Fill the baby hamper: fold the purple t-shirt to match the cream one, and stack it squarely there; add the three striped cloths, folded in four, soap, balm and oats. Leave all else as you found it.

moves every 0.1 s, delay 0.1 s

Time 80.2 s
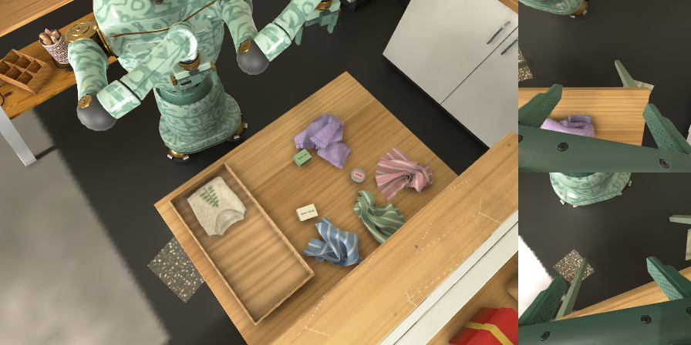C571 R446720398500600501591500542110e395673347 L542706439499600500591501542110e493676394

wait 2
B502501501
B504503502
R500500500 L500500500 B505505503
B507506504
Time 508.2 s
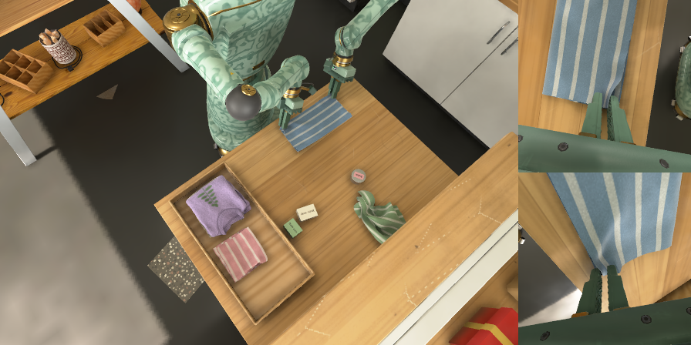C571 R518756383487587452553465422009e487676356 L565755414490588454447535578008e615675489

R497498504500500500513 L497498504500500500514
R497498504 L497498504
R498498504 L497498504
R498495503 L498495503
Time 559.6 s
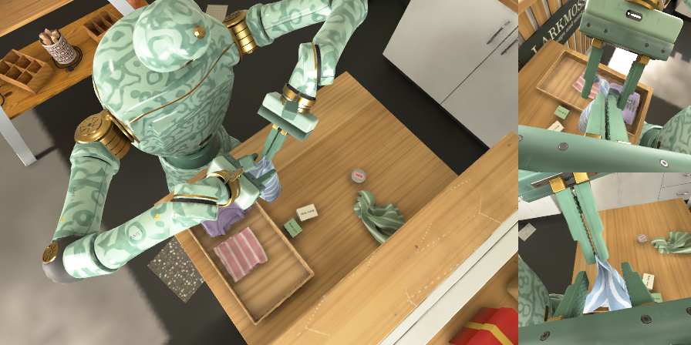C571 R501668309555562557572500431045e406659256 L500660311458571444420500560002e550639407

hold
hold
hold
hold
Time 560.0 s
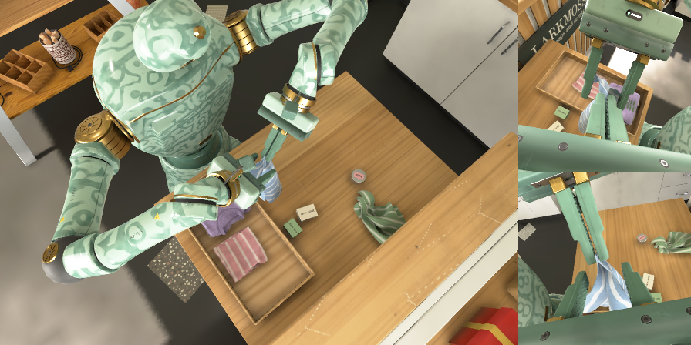C571 R501668309555562557572500431045e406659256 L500660311458571444420500560002e550639407

hold
hold
hold
hold
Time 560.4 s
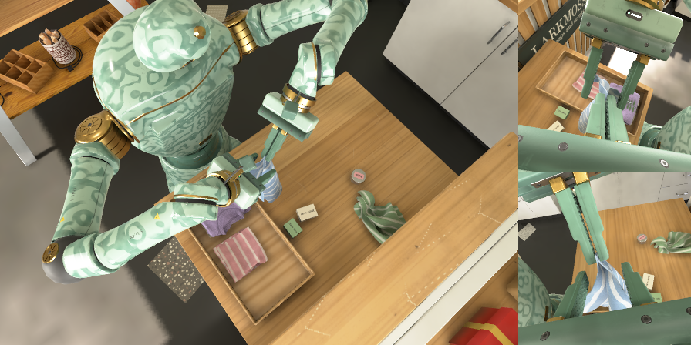C571 R501668309555562557572500431045e406659256 L500660311458571444420500560002e550639407

hold
hold
hold
hold
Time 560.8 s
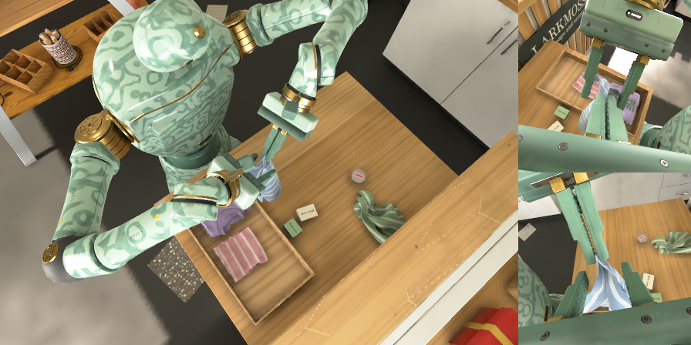C571 R501668309555562557572500431045e406659256 L500660311458571444420500560002e550639407

hold
hold
hold
hold
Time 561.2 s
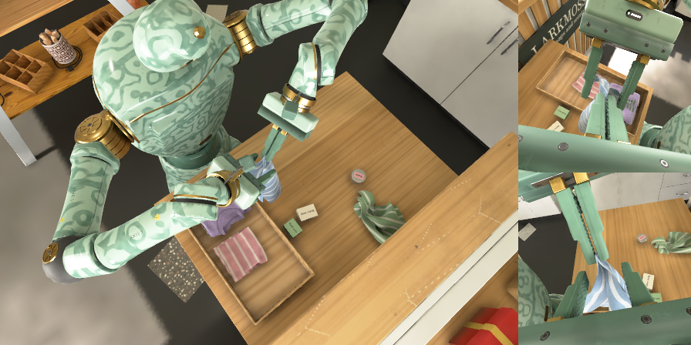C571 R501668309555562557572500431045e406659256 L500660311458571444420500560002e550639407

hold
hold
hold
hold
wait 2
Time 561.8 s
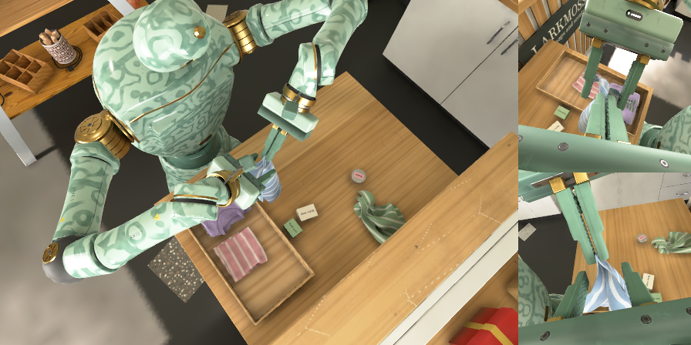C571 R501668309555562557572500431045e406659256 L500660311458571444420500560002e550639407

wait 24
R500500500500500500490
hold
hold
R499499501500500500497
hold
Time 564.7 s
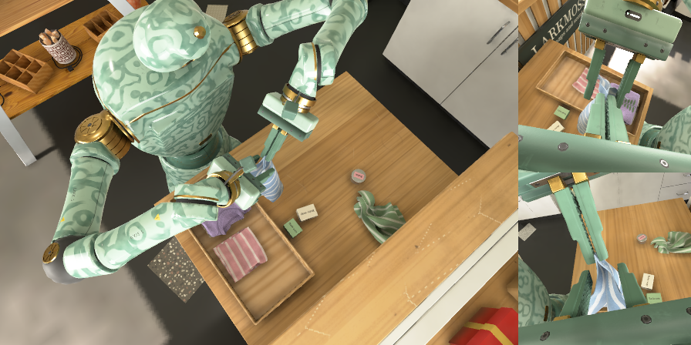C571 R501668309555562557572500431035e406659256 L500660311458571444420500560002e550639407

hold
R500500500500500499490
hold
R499499501500500500500
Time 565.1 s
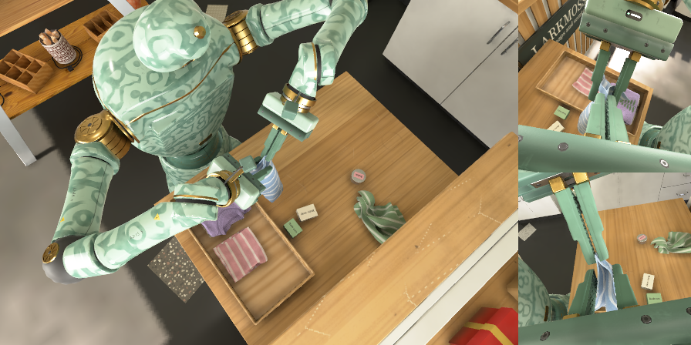C571 R501668309555561557572500431022e406659256 L500660311458571444420500560002e550639407

R499499501
hold
R500500500500500500490
hold
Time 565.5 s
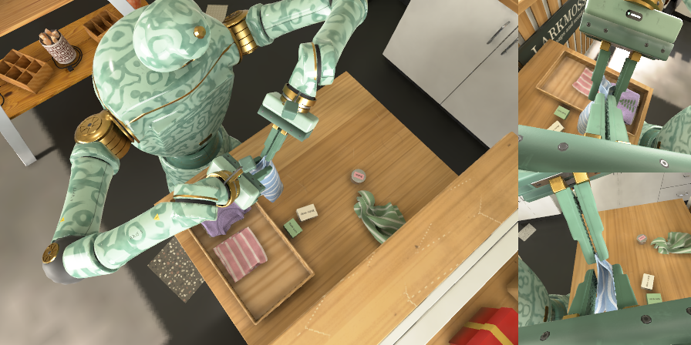C571 R501668309555561557572500431012e406659256 L500660311458571444420500560002e550639407

R499500501500500500497
R499500501500500500494
R499499500500500500503
R498500499
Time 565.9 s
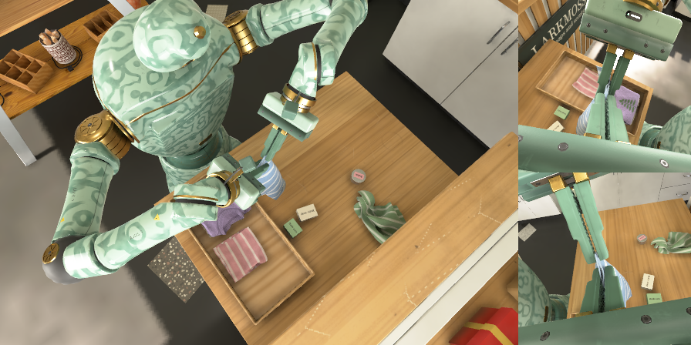C571 R501668309555561557572500431004e406659256 L500660311458571444420500560002e550639407

R497502499
R496505498
R495506497
R495508495
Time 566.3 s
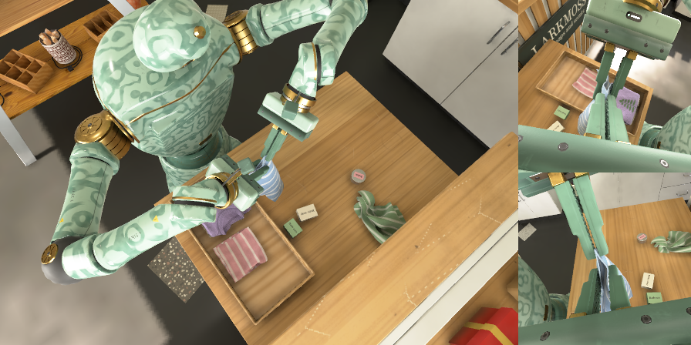C571 R500669309555561557572500431012e405660256 L500660311458571444420500560002e550639407

R494508495
R494508496
R494507496
R495506497
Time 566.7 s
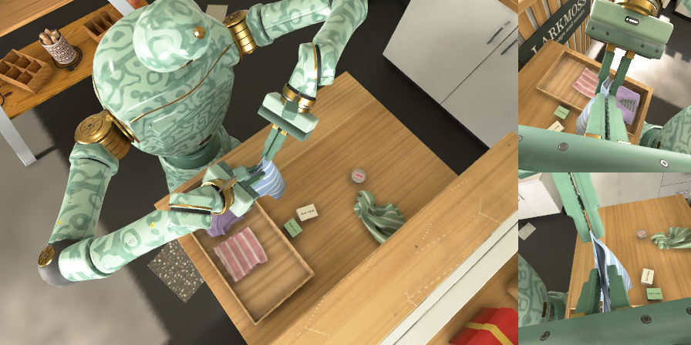C571 R498673306555561557572500431012e402662255 L500660311458571444420500560002e550639407

R496504497
R498502499
hold
hold
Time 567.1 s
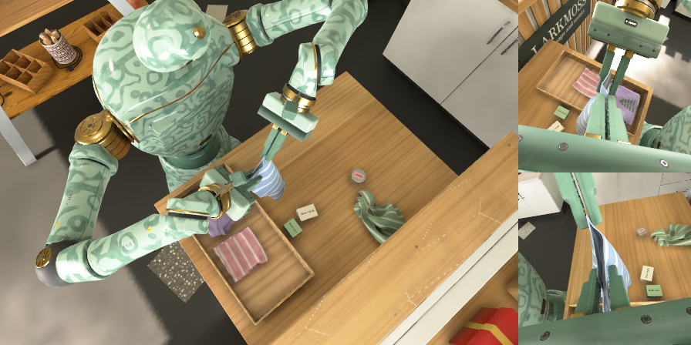C571 R496675305555561557572500431012e400664255 L500660311458571444420500560002e550639407

hold
hold
hold
hold
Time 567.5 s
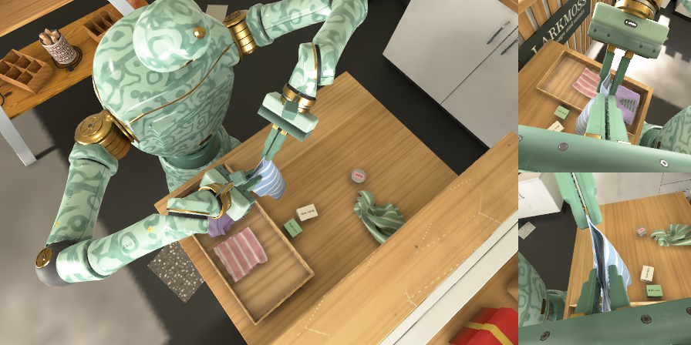C571 R496675305555561557572500431012e400664255 L500660311458571444420500560002e550639407

hold
hold
hold
hold
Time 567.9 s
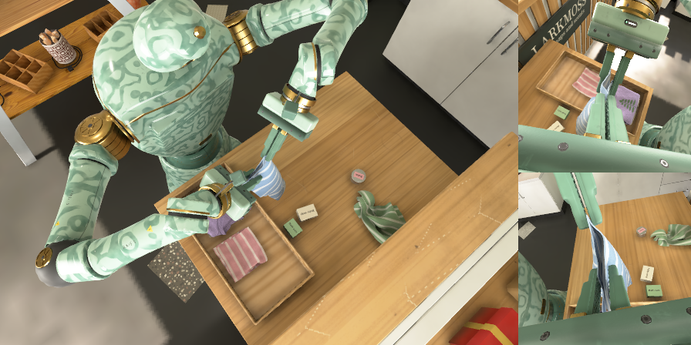C571 R496675305555561557572500431012e400664255 L500660311458571444420500560002e550639407

hold
hold
hold
hold
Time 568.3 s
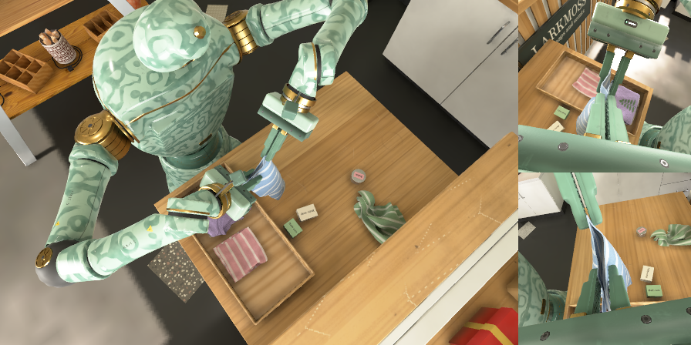C571 R496675305555561557572500431012e400664255 L500660311458571444420500560002e550639407

hold
hold
hold
hold
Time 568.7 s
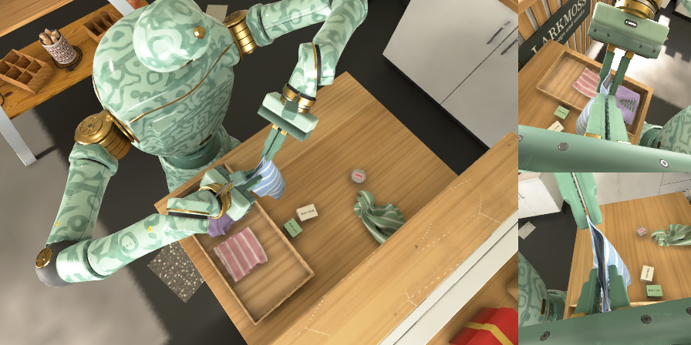C571 R496675305555561557572500431012e400664255 L500660311458571444420500560002e550639407

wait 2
R498501499
R497503498
R495505497
R495505496
